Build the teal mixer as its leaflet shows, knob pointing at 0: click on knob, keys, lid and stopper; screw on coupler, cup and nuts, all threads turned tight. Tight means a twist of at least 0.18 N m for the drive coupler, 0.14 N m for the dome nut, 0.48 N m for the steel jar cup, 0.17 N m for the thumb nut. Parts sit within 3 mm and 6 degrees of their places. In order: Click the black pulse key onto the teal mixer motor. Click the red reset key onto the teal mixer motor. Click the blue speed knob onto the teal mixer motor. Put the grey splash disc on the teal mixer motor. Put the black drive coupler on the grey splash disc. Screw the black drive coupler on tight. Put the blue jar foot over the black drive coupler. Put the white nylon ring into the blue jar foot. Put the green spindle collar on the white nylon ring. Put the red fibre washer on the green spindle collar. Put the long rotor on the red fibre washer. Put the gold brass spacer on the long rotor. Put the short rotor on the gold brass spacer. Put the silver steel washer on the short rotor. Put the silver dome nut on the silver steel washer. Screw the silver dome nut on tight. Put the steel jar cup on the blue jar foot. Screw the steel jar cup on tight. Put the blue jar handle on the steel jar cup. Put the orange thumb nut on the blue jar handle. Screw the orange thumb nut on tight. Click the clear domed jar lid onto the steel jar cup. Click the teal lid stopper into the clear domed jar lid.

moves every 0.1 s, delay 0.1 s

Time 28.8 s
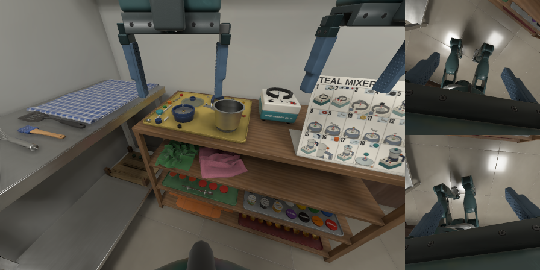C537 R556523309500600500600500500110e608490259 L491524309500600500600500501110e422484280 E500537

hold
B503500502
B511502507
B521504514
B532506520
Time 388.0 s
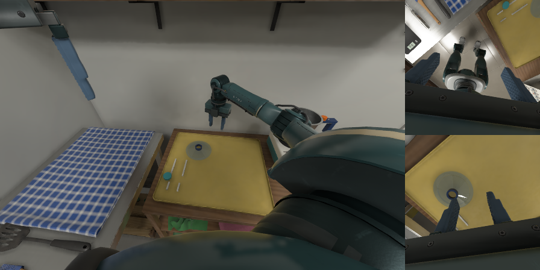C542 R513619393500600499592500460049e561569336 L446526291500600500582500558110e405483228 E465542

R458539500500476500500
R471541500501479501500
R483539500501482501500
R494530500500489500500
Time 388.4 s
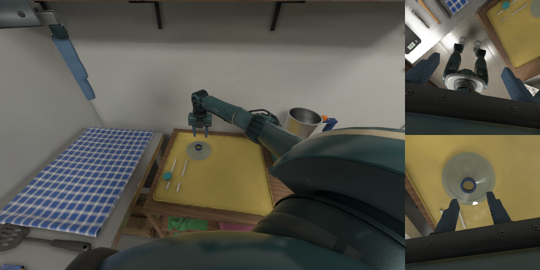C542 R495635393500600500600500496049e544573337 L446526291500600500582500558110e405483228 E465542

R498519501
R500509500
hold
R501500500
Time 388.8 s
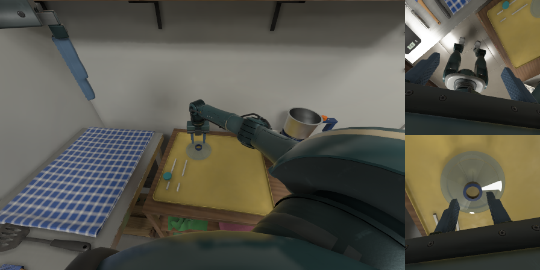C542 R493645393500600499600500506049e539575335 L446526291500600500582500558110e405483228 E465542

hold
R500502500
R500512500
R500523500501499500500
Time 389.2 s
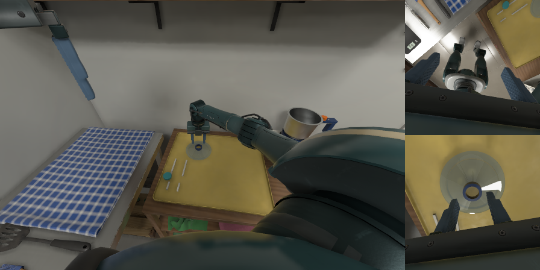C542 R493645393500600500600500505049e539575335 L446526291500600500582500558110e405483228 E465542

R500524500
R500518500
R500509499
hold
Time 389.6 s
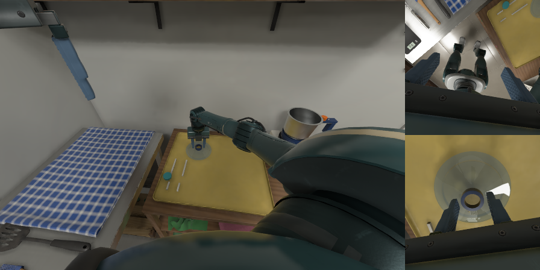C542 R493654393500600500600500506049e534578334 L446526291500600500582500558110e405483228 E465542

hold
R500500500500500500480
hold
hold
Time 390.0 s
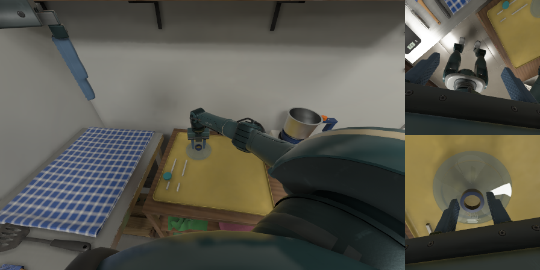C542 R493655393500600501600500506044e534578334 L446526291500600500582500558110e405483228 E465542

R500500500
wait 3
R500499500
R500490500
R500480500e511499502
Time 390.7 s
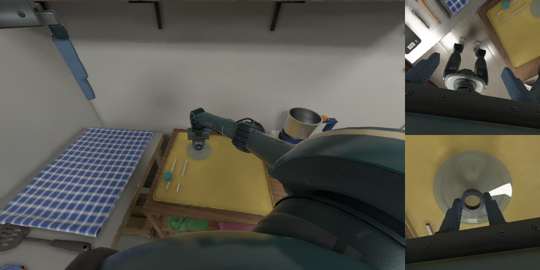C542 R493654393500600500600500506038e536578334 L446526291500600500582500558110e405483228 E465542

R501472501
R501469500
R500472500
R500480500
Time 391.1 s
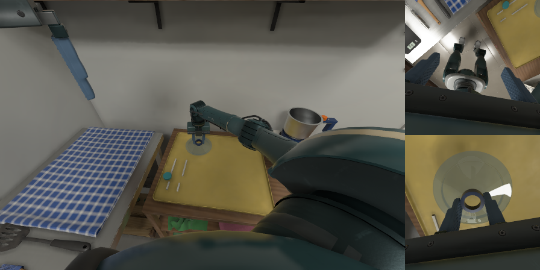C542 R493643393500600501600500506038e540576335 L446526291500600500582500558110e405483228 E465542

R500490500
R499497500
hold
hold
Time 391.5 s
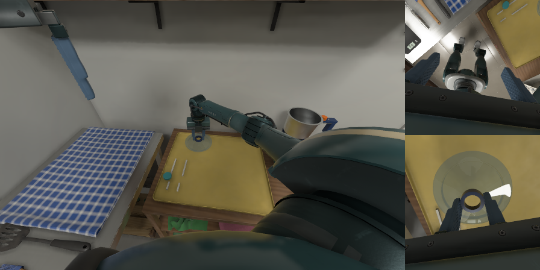C542 R493638393500600500600500506038e542574336 L446526291500600500582500558110e405483228 E465542

R500499501
R499490502
R498471503501500501500e507487506
R498452502e512476510
R500448499500500500500e513471511
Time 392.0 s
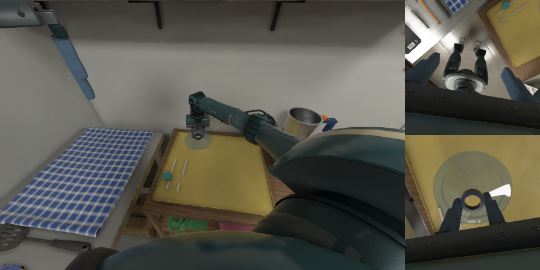C542 R493632394499600501600500506038e543572337 L446526291500600500582500558110e405483228 E465542

R502460496499500499500e510477508
R502480497e506488503
hold
hold
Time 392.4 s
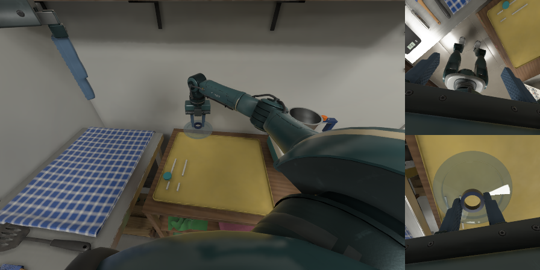C542 R493615393500600501600500506038e548562341 L446526291500600500582500558110e405483229 E465542

hold
R501499499
R506495494500502500500
R514491487500505500500
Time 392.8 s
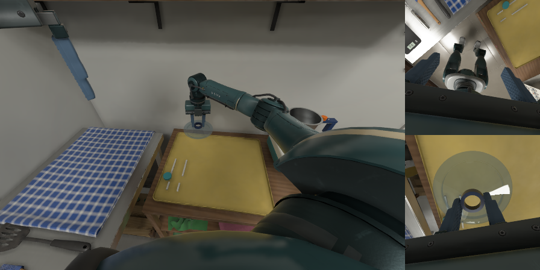C542 R494615393500600501600500506038e548562340 L446526291500600500582500558110e405483228 E465542

R524489479500508500500
R531488471500511500500
R538488465500513500500
R541488461499514500500
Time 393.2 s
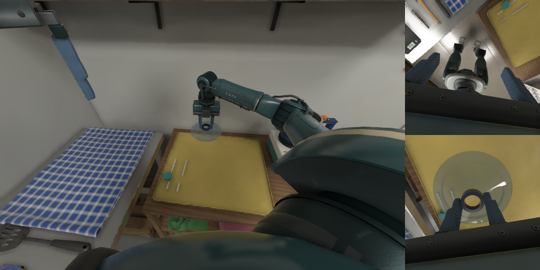C542 R505610382500600501600500492038e563562338 L446526291500600500582500558110e405483228 E465542

R542487460499515500500
R543487460499515500500
R544487461499515500500
R546486464499515500500
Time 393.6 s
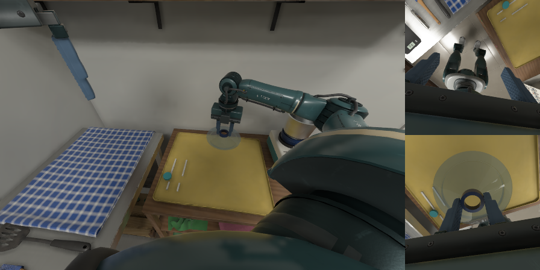C542 R524605365500600501595500470038e587556328 L446526291500600500582500558110e405483228 E465542

R548485469499514500500
R551485474500514500500
R554484482500515500500
R555483491499515500500
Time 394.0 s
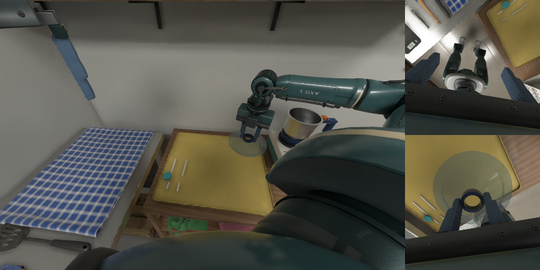C542 R546599352500600501586501449038e606537312 L446526291500600500582500558110e405483228 E465542

R555483503499515500500
R555484513500515500500e509481471
R553485521500514500500
R551485527500514499500
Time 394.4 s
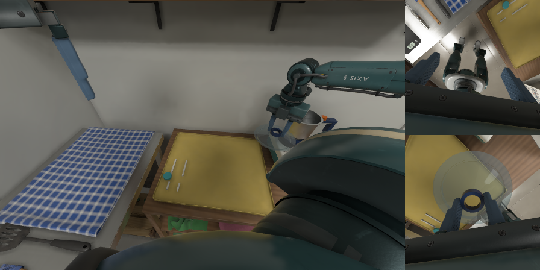C542 R573590356499600500570501429038e613522293 L446526291500600500582500558110e405483229 E465542

R548486532500515499500
R545487535500515500500
R544487537500514500500
R544488539501514499500
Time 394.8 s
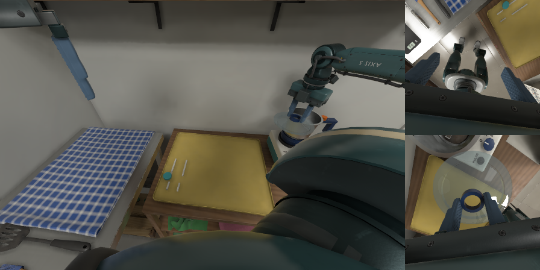C542 R591585369499600500555500416038e613523296 L446526291500600500582500558110e405483228 E465542

R544490539501514499500
R543494537500514499500
R537504531500513499500
R527514523500511500500
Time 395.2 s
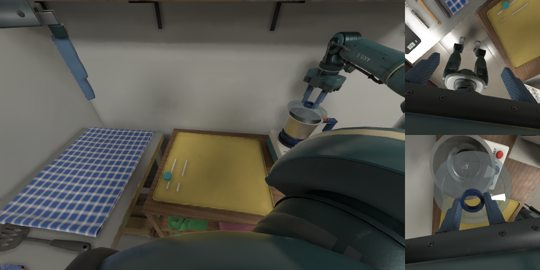C542 R611581385500600500536500407038e608532308 L446526291500600501582500558110e405483228 E465542

R514516513500507500500
R504514505500503499500
R501508501
hold
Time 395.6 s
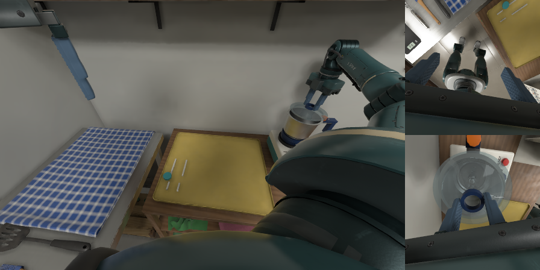C542 R616587390500600500527500404038e602542316 L446526291500600500582500558110e405483228 E465542

hold
R499500501
hold
hold
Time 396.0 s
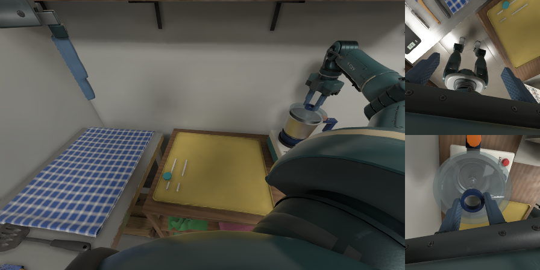C542 R616588390500600500528500404038e602542316 L446526291500600500582500558110e405483228 E465542

hold
R499502501
R498504502
R498505501
R499505500
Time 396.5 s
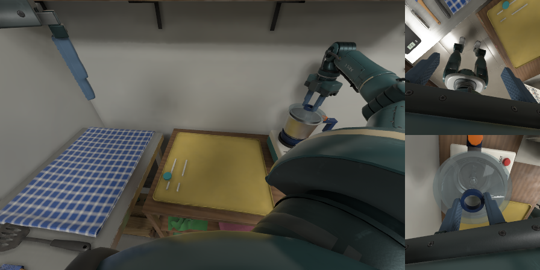C542 R616589390500600500528500404038e602542317 L446526291500600500582500558110e405483228 E465542

R500505500
R500505500
R500506500
R501505500
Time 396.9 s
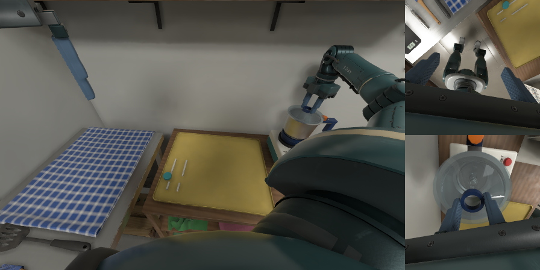C542 R615592390500600500528500404038e602542316 L446526291500600500582500558110e405483228 E465542

R500505500
R499506500
R499508501
R500510501
